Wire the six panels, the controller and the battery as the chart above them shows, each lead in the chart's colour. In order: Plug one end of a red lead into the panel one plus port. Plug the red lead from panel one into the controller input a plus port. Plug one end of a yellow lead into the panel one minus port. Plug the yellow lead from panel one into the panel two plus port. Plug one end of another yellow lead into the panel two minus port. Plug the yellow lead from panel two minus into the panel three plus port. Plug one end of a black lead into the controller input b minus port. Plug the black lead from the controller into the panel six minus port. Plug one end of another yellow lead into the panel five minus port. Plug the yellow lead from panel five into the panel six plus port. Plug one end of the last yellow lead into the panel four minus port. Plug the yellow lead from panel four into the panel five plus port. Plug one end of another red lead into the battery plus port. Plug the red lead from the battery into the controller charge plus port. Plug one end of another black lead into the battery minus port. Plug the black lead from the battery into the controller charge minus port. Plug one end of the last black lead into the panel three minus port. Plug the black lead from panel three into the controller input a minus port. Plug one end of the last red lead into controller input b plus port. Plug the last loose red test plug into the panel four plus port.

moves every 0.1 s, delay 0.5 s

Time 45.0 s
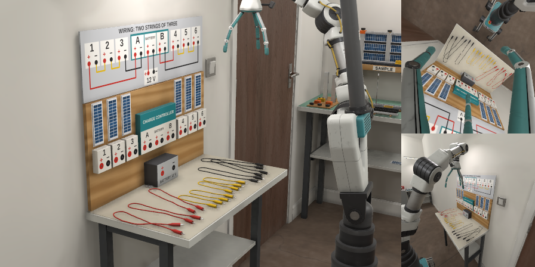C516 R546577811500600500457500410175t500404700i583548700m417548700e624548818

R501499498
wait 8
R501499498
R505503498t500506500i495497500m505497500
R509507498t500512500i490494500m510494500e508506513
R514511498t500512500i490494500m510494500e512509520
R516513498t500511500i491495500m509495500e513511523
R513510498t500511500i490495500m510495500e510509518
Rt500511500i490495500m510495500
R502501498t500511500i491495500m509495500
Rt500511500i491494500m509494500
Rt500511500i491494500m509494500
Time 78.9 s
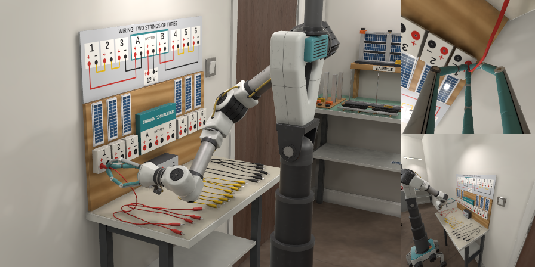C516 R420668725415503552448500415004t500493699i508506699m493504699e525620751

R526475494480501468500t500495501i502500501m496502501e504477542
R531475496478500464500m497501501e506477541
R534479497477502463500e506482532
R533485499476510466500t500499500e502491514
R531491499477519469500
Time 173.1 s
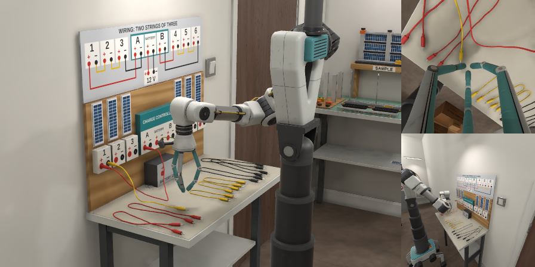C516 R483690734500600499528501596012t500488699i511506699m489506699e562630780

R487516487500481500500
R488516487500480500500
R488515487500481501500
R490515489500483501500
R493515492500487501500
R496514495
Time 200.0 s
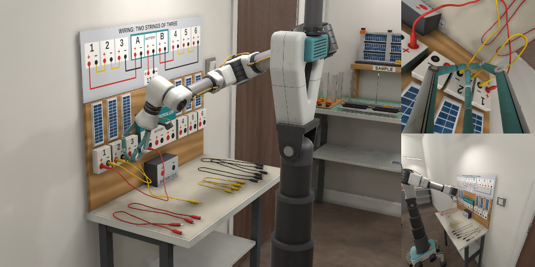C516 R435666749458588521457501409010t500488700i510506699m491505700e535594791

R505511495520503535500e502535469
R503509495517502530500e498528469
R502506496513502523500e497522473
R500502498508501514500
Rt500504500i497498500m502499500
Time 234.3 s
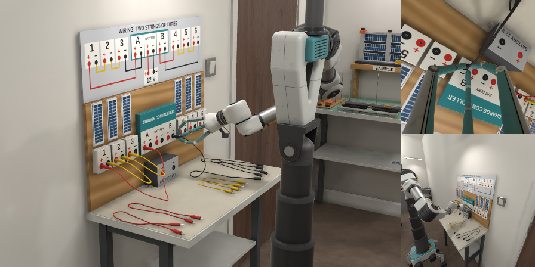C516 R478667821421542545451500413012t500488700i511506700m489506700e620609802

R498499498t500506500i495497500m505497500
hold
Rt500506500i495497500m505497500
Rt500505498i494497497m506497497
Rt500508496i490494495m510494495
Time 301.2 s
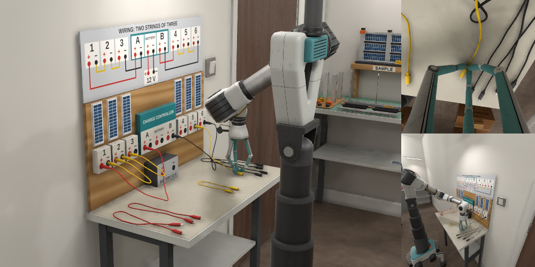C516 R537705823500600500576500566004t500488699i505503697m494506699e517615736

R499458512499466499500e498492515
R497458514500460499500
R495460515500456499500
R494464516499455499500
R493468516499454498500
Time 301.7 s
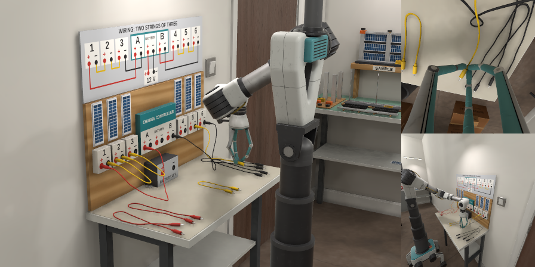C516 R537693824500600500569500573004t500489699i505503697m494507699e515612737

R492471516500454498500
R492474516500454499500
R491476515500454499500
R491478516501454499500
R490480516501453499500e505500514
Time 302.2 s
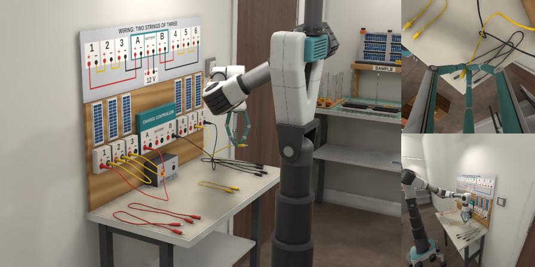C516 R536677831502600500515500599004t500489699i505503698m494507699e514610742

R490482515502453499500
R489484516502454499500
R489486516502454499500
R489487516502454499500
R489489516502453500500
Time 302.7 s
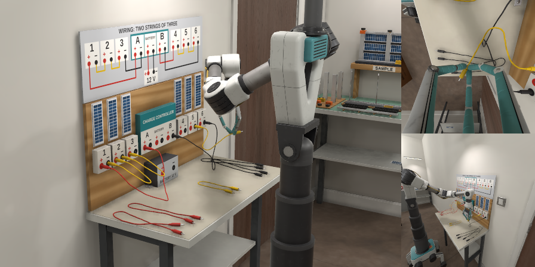C516 R532666839504600502449500586004t500489699i505503698m494507699e517611748

R488491516502453500500
R487493516502454500500
R487495517502454500500e510501519
R486497517502454501500e510500520
R486499518502454501500e512500522
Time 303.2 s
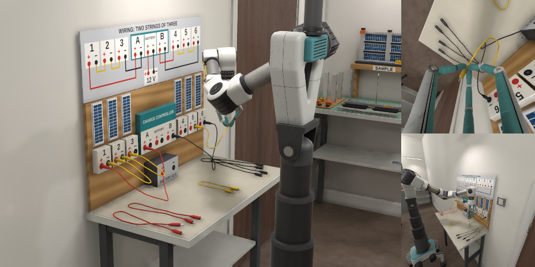C516 R527661846502600507406500533004t500489699i505503698m494507699e519612753

R485503518502454502500e514500523
R484507519502454502500e515500524
R484511518502459502500
R483514516501466501500
R484517512501479501500
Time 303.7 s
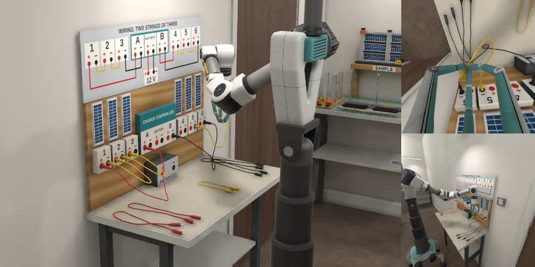C516 R521659854496600509406500465004t500489699i505503698m494507699e523613760

R486517509501489501500
R491512505
hold
hold
hold
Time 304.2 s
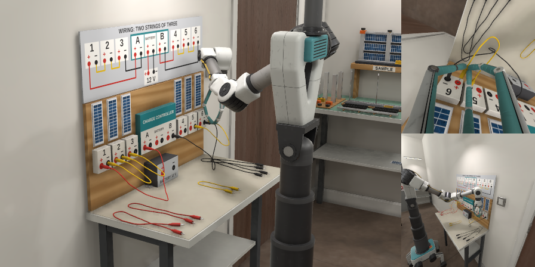C516 R513663863490599506443499418004t500489699i505503698m494507699e529613769

hold
hold
hold
R500497498
hold
hold
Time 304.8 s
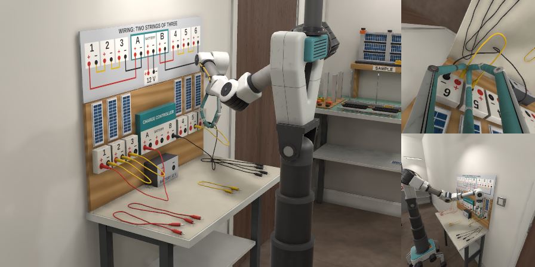C516 R510668865489599506447500415004t500489699i505503698m494507699e531613771

R499499499500501499500
R497500500500502498500
R496500501
R496499501
R496498501500501500500
R496498501
R496498501
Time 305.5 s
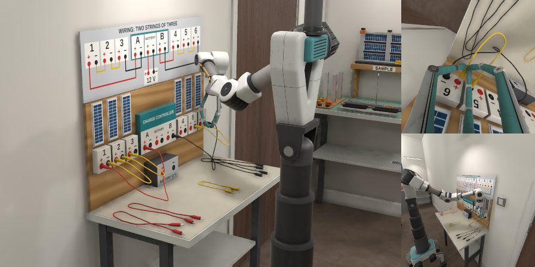C516 R510668865489599506447500415004t500489699i505503698m494507699e530613771

R497498501
R498498500
hold
hold
R499497499503500505500t500507498i496497498m506493497
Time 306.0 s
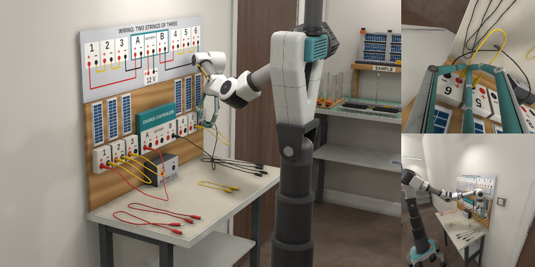C516 R508668866491599506445500416004t500489699i505503698m494507699e530612773

R499496499506500509500t500512496i490494496m512490495
R500495499508500511500t500516494i485491493m517487492
R499495499508500511500t500518493i483490492m518486490
R498496500506500508500i483490492m518486490
R497497500503499505500t500514495i487493494m513488493
R499498499502499503500t500507498i494497498m506492497
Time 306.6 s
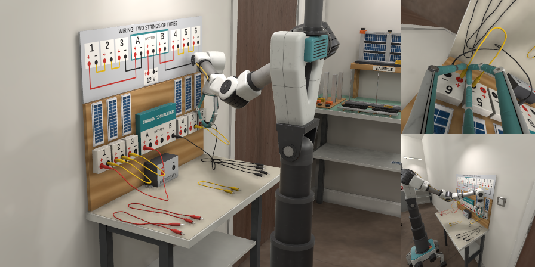C516 R507668867490599507445500416004t500489699i505503698m494507699e530612773

R501498498
R502499497502500502500t500504499i496498499m502494498
R502499497503500504500t500500501i502501501m497498500e499502496
R503500496505500509500t500497501i505503501m493500501
R504501495508500514500t500496501i505504501
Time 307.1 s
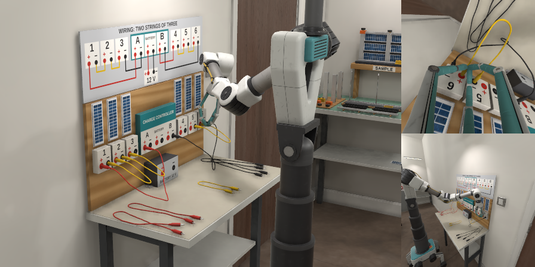C516 R506666867477596516445500416001t500491698i504502697m497506698e530616767

R506503495513500521500t500497501i504503501
R507505495518499527500t500498501
R509507495521499531500e519535462
R509507495522499533500e535544462
R508508496522499534500e552550464
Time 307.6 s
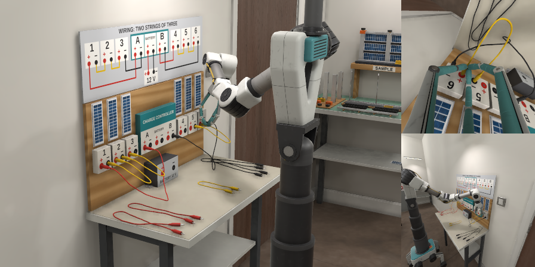C516 R506666867471594519446500416004t500490699i507503698m494505699e530618764

R507508497522499534500e566552466
R506508497522499535500e574547471
R505508497521499534500e576539479
R505508497517499530500t500501499e565527489
R504506498513500523500e544515499
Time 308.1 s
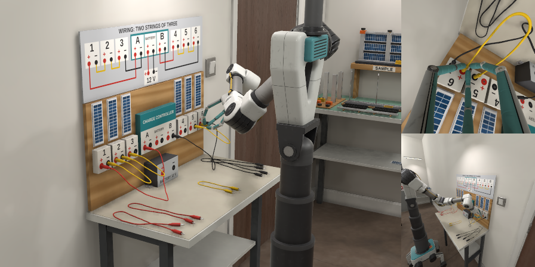C516 R507667867436565541447500415012t500487700i510506699m490506699e540635746

R502503499508500515500t500501500
R499501499t500502500i498499500m502499500
Rt500504500i496498500m504498500
Rt500505500
Rt500504500i500499500m504498500
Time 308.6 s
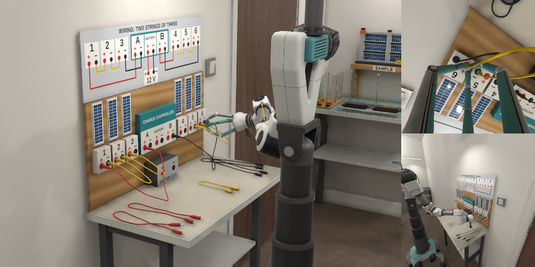C516 R507668867416519551448500415012t500487700i510506699m490506699e564649737

Rt500499500i501500500m504498500
Rm504498500
Rt500505498i493496498m505497498
R500498499t500509497i489494496m508496496
hold
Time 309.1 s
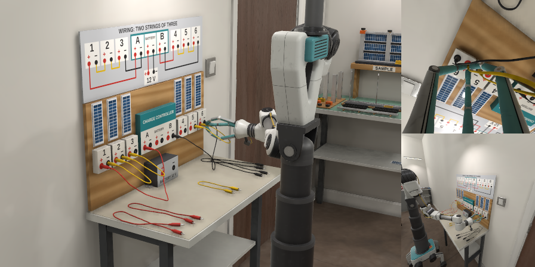C516 R508668867415504552448499415005t500491700i508505700m493504699e569651737

R500497500t500508498i490494496m508495496
R499497500t500509497i489492495m509495496
R498497501t500509497i487491494m510494495
R496497502t500510496i486490493m511493495
R494497502t500511496i484489493m512493495
R492497503t500513495i483489492m513493494
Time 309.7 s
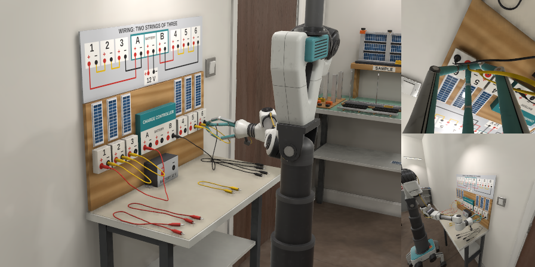C516 R507668867415504552448499415002t500492699i508505700m496503699e569651737

R490498503t500514495i482488492m514492494
R489498504i481487491m515491493
R489499504t500515494i480486490m517491492
R489499505t500517493i478486490m518489491
R487499506
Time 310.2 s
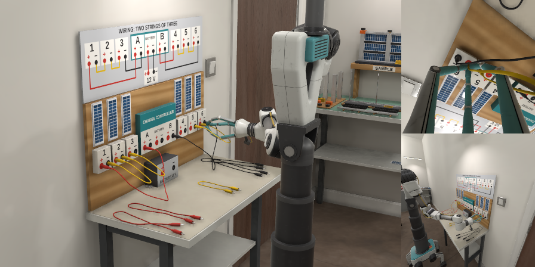C516 R507668868415504552448499415001t500493699i508505699m497502698e569651738

R485499506
R485499506
R485499506
hold
hold
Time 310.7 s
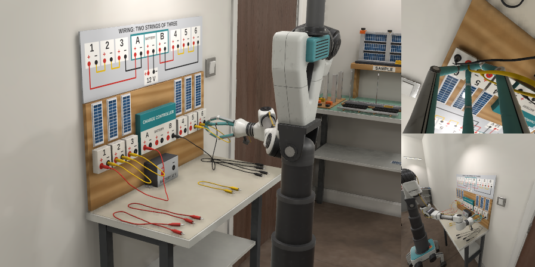C516 R506667868415504552448499415000t500494698i508506699m497502697e569650739

R492500502
R498500499
R501501498
R503500497
R503500496t500510496i485489493m512492495e499500499
R504500496t500498500i497496498m499500500
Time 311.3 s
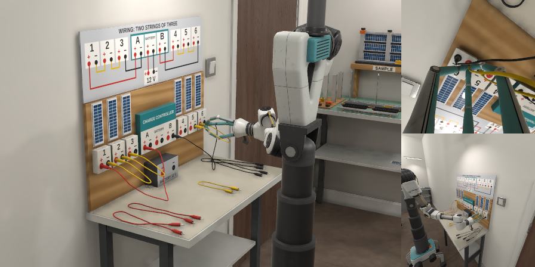C516 R506667868415504552448500415000t500494698i508506699m497503697e569650739

R506499495t500490501i506501500m490505501
R508497493500500499500t500490502i507502501m489507502
R511491492497498493500t500491502i508503501m490506502
R511484490493495486500t500497501i504502501m496503501
R513478488489488478500i501500500m500501500e517501520
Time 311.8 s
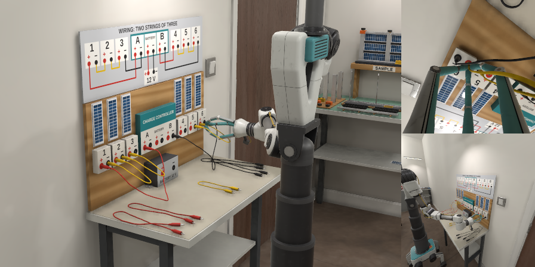C516 R506668868415504552448500415000t500494698i507506699m496502698e569651738

R516477485486482472500t500501500m501500500e526498539
R517479481487477467500e533494554
R517483477488474465500e536488561
R514486473492472465500e536484562
R512489470494471466500e546479563
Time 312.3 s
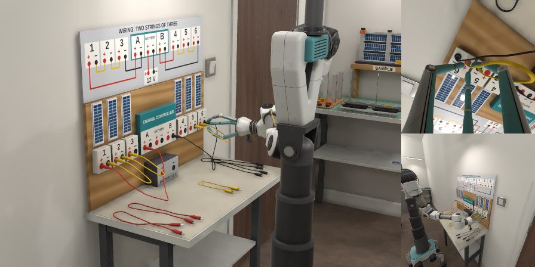C516 R510666866414512550450500413022t500482700i515509700m485509700e571652737

R510492466498470466500e558473563
R509495463500470466500e564465563
R507498459503469467500e561457560
R505501457506469468500e552451558
R504505454509469470500e542446555
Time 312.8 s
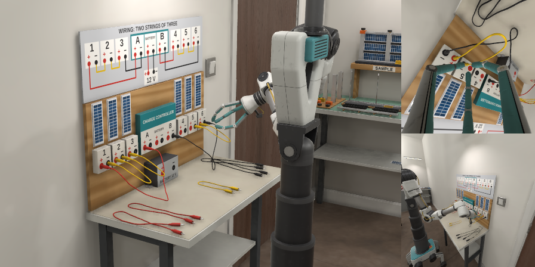C516 R516661855420557517480501402021t500483700i515508700m486509700e584649756

R504507452511469471500t500504500i497499500m503498500e531444552
R504509450513469473500t500505498i495497498m504497498e519444547
R505511449515468476500t500511497i488493496m512493496e509448540
R508514446511465484500t500503499i498499499m502499499e513453530
R511518442506462492500t500506498i494496498m507496498e519467517
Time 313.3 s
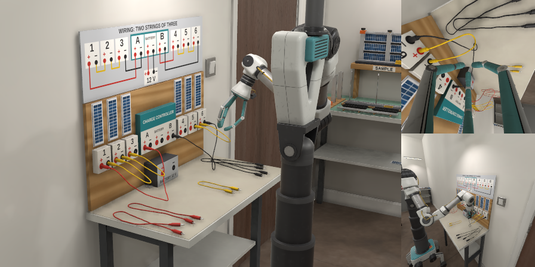C516 R522662839457590490525502403021t500483700i515508700m486509700e608634782

R514520441501459498500t500495502i505503503m495503503e522481505
R513522440499458500500i504502502m496502502
R511522443499458500500t500495502
R509524445499458500500
R508525449499457500500
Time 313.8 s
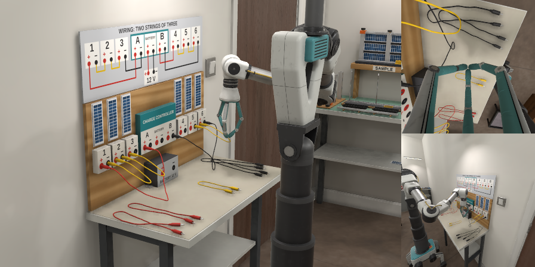C516 R526667819498600500567501426001t500492698i506503697m494504697e616612801

R508526453499457500500
R507525461499461501500
R504522470500466501500e502498500
R502519479500475500500e498488509
R501515487500483500500e495481514
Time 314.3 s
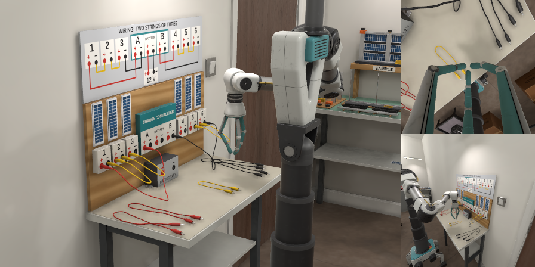C516 R532677795500600501598500479012t500488700i511506699m489506699e622608801

R501510494e497481513
hold
hold
hold
hold
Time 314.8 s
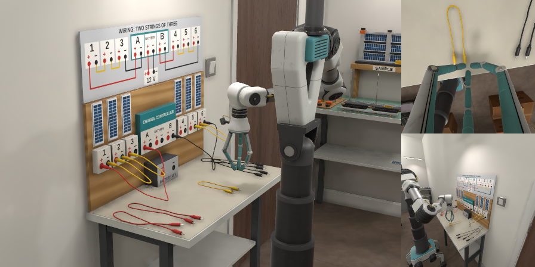C516 R534687779500600501594500533012t500488700i511506699m489506699e623609800

hold
hold
hold
hold
R500500499
hold
